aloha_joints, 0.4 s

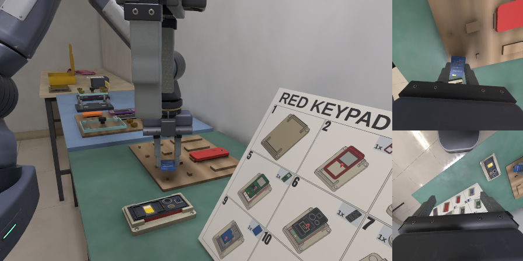R joints -43 28 -15 80 -11 83 31, 443 -43 287, 0 0 -100, 0 100 0, 110. L joints 13 26 5 111 -32 44 -66, 419 285 60, 0 0 -100, 99 16 0, 33. Torso joints 462. Base. Camera 481 -317 336, 1 95 -31, 100 0 3
[0.228, 0.455, 0.079, 1.936, -0.567, 0.773, -1.157, 0.30, -0.743, 0.487, -0.259, 1.398, -0.187, 1.445, 0.543, 1.00, 0.462, 0.000, 0.000, 0.000]

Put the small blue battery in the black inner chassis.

[-0.056, 0.476, -0.084, 2.002, -0.487, 0.714, -0.265, 0.28, -0.743, 0.487, -0.259, 1.399, -0.187, 1.445, 0.543, 1.00, 0.462, 0.000, 0.000, -0.001]
